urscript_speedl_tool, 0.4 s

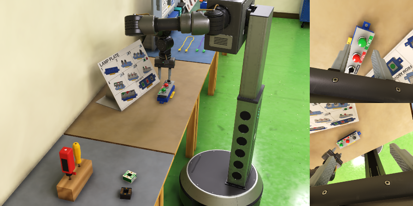R 50 665 2184, 0 100 0, 53 0 85, 110. L 51 1011 1945, 0 100 0, -99 0 17, 44. Base. Camera 1166, 0 52 85, 100 0 0

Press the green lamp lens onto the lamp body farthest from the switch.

speedl(in_tool([0.000, 0.000, 0.000, 0.00, 0.00, 0.00]), a=5) # right
rq_move(0) # right
speedl(in_tool([0.061, -0.034, -0.024, 0.01, -0.02, 0.00]), a=5) # left
rq_move(70) # left
set_base([0.000, 0.000, 0.000])
